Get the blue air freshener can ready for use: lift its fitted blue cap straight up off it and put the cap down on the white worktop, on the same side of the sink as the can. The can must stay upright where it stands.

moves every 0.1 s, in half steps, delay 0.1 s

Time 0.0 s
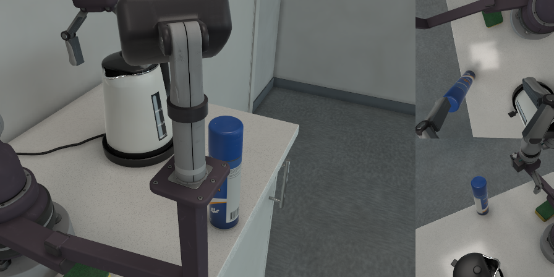C535 R468552365506599488405510530092e425524356

hold
R502502502502498500500
R506508515506494501500
R513520534512484500500
R524534556518472499500
R536548576525460493500
R546560585524452487500
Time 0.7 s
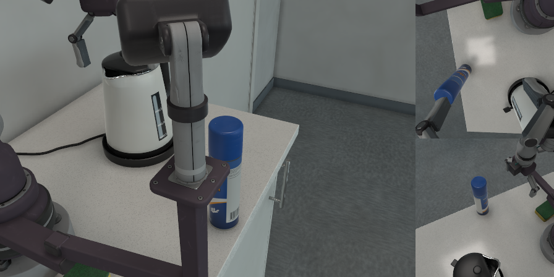C535 R470555370507600494403508523092e425524357

R555572585518446476500
R560580575505442466500
R561582551486438456500
R563576523465434447500
R561562497446432442500
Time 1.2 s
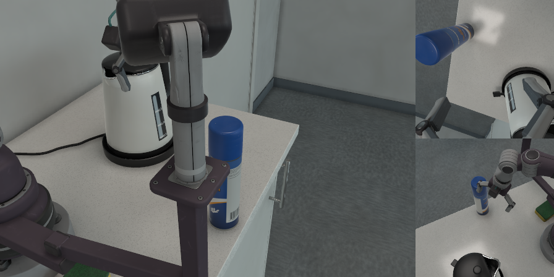C535 R481570387522597508404523485092e428525361

R554542475428432441500
R547520466417434444500
R538500463414440449500
R529486468421448458500
R520478477436460469500
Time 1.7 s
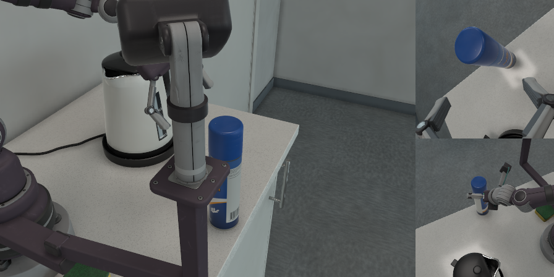C535 R493579382563576482442531425092e428526367

R512482486456474480500
R505490493477488489500
hold
hold
hold
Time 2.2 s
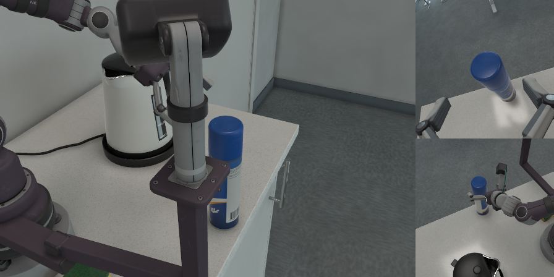C535 R495576380574562475457516411092e427526368

R509518495
R520540489e525508512
R531562482
R535572481500500500480
R533568480
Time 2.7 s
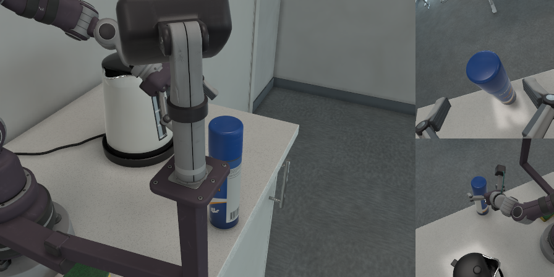C535 R498581378574562475457516411092e431527370

R527556484500500500460
R518536490500500500460
R509520495500500500460
R502508498500500500460
R500502500500500500468
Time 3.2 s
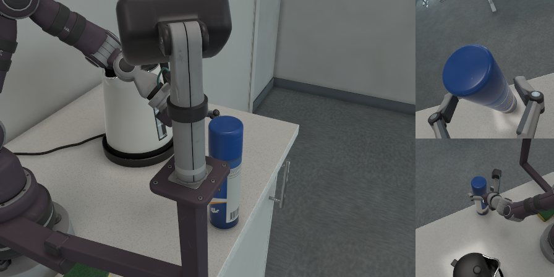C535 R503592375574562475457516411071e437531375

hold
R500502500
R500504500
R500506500
R500506500504500499500
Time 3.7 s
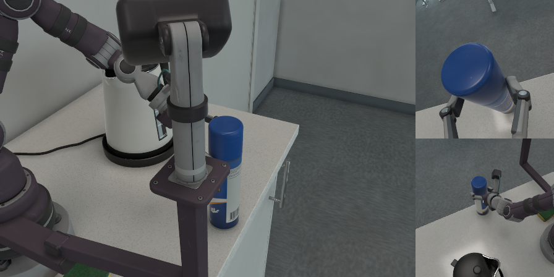C535 R503592375574562475457516411057e437531375

R500504500508500497500
R500504500512500498500
R500502500513500496500
R500502500513500496500
R500502500511498495500
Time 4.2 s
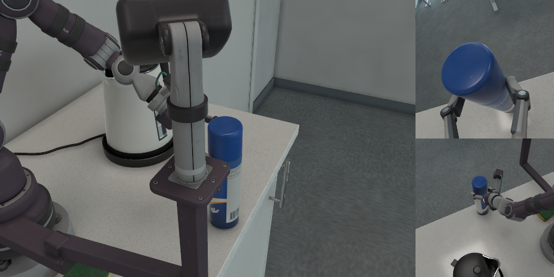C535 R503592375576561477457520412055e437531374

R502504502510498497500
R502504502
hold
R502504500502500500500
hold
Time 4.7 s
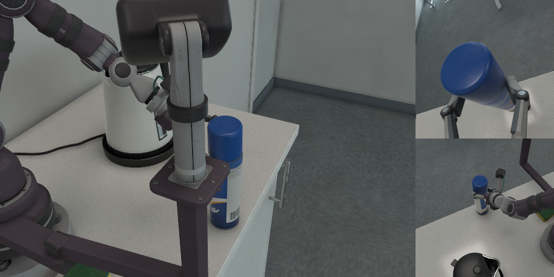C535 R503592375577561480458525413055e437530373

hold
R500502500502500500516
hold
R500500500
R502496500498500502500
R508488497487500506500
R515484494474500512500
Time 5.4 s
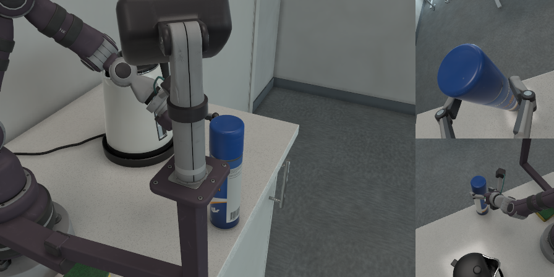C535 R503592375577561481458526413068e437530373

R521480491466500515500
R521480491463500517479
R515484494474500512500
R508490497
hold
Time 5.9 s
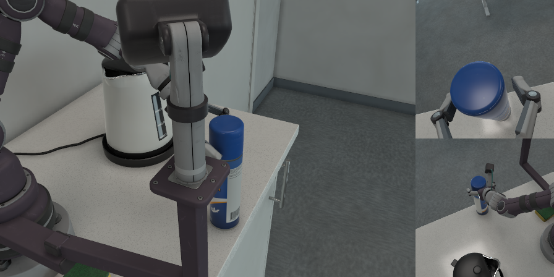C535 R507588374570563467456502410071e438532376

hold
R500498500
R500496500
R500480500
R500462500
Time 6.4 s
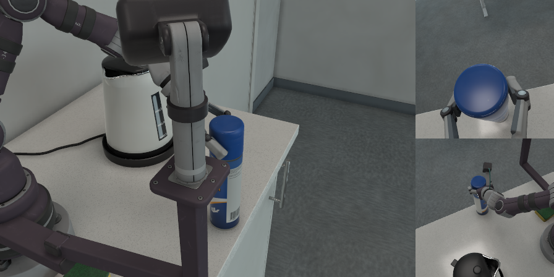C535 R507587374570563466456500410055e438532376

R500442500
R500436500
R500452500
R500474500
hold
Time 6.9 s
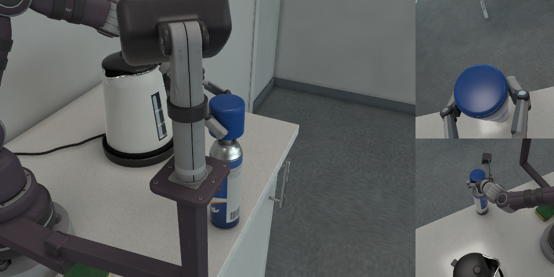C535 R507577374570563466456500410056e435530373

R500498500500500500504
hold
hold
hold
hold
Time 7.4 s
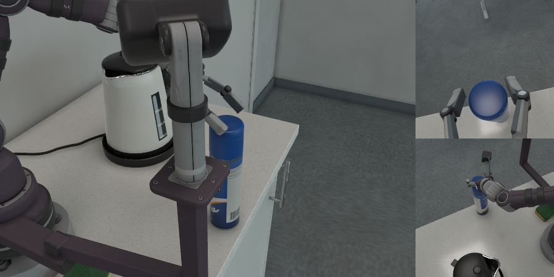C535 R507576374570563466456500410056e435530373

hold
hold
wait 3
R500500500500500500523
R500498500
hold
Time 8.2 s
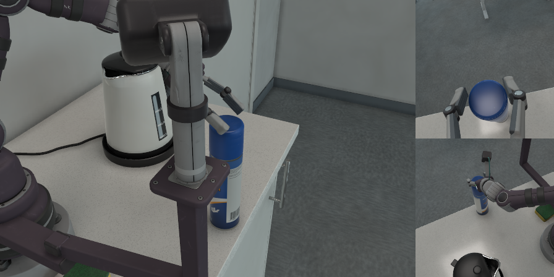C535 R507576374570563466456500410051e435530373

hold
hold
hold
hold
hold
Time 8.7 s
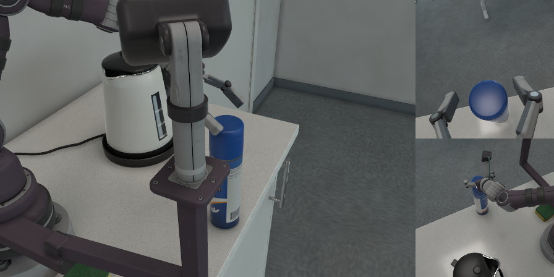C535 R507576374570563466456500410073e435530373

R500502500
R500506500
R500516500
R500534500
R500548500
R500556500
R500550500500500500474
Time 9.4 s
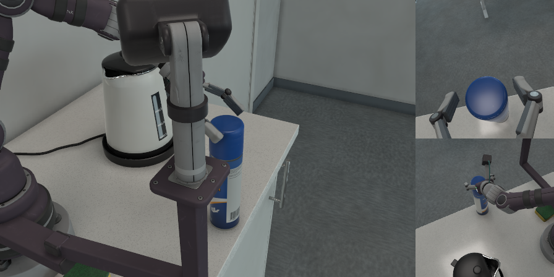C535 R507581374570563466456500410073e436531374

R500534500
hold
R500506500
R500502500
R500500500
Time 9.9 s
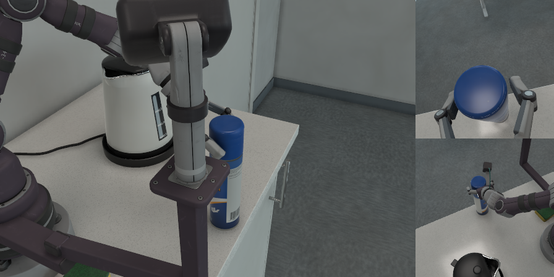C535 R507588374570563466456500410057e438533376

R500498500
R500496500
R500492500
R500484500500500500490
R500482500
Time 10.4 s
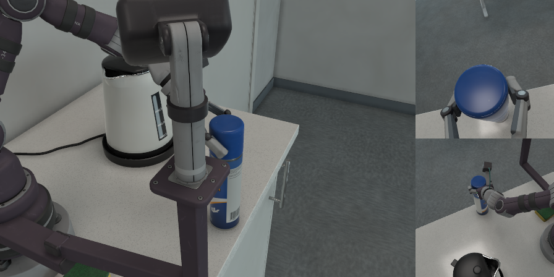C535 R507587374570563466456500410055e438532376

R500486500
hold
hold
hold
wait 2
R500488500
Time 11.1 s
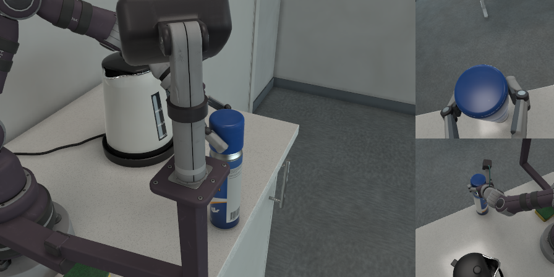C535 R507585374570563466456500410055e437532375

R500476500
R500460500
R496452499
R480460499
R456476500
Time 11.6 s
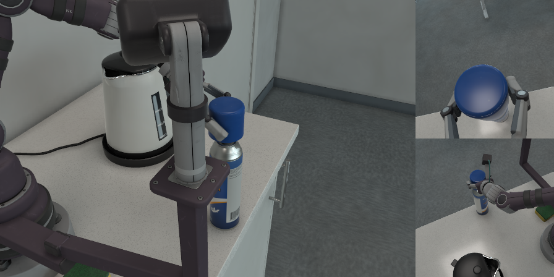C535 R507578374570563466456500410055e436530374

R423498501
R399516500
R397548499
R411578498
R442606498
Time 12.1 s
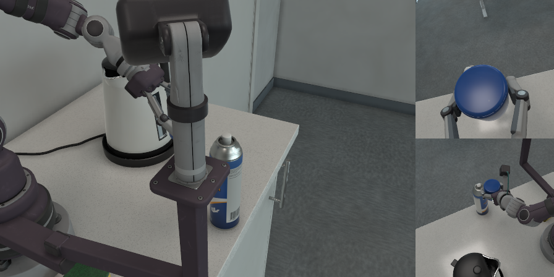C535 R488583374571562467457501410055e427526368

R468624499
R486632500500500502500
R492636499
R496634499
R496630499
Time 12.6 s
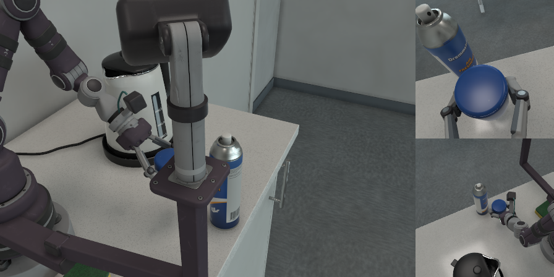C535 R484607374571562466456500410055e433534383

R498610500
R496588497
R498560500
R498538500
R500520500
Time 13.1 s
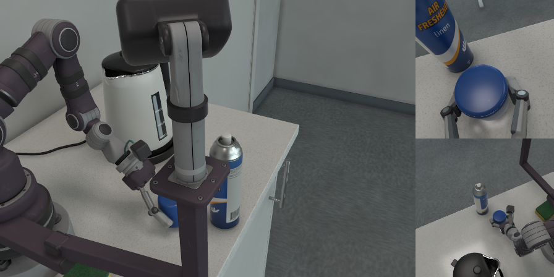C535 R484627374570563466457500410055e439554395

hold
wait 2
R500500500500500502523
hold
hold
R498498500
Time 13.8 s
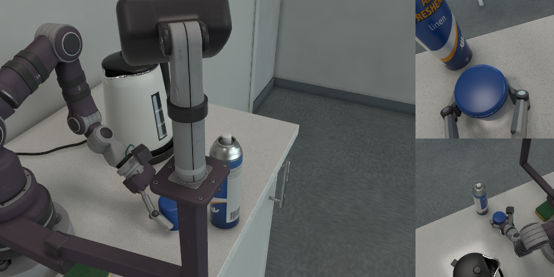C535 R484629374570563466457500410058e440556396

R491484505
R480464509
R463438517
R450418523
R448414525
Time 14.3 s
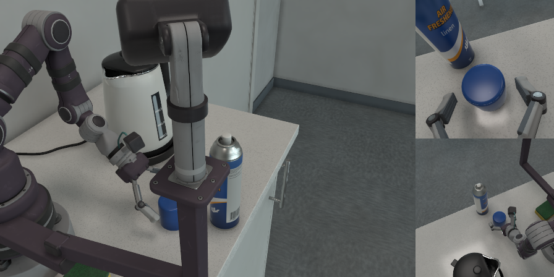C535 R480622376570563467457500410078e437550395

R454426522
R472452512
hold
hold
hold
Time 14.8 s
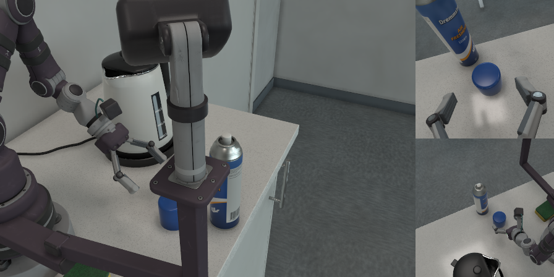C535 R472610379570563467457500410078e428538388

hold
hold
hold
hold
hold
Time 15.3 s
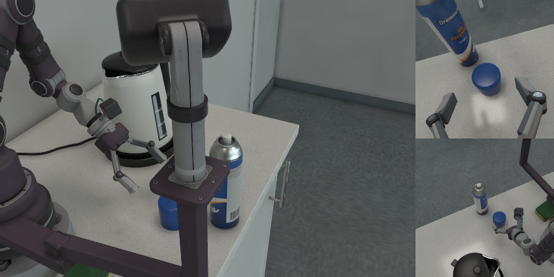C535 R472610379570563466457500410078e428538388

hold
hold
hold
hold
hold
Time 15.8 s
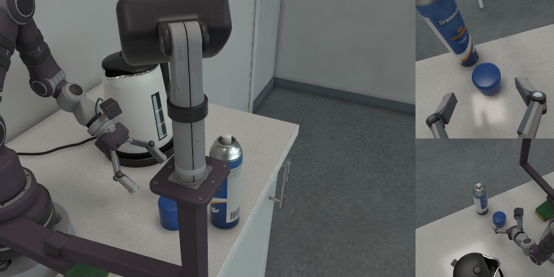C535 R472610379570563466457500410078e428538388

done
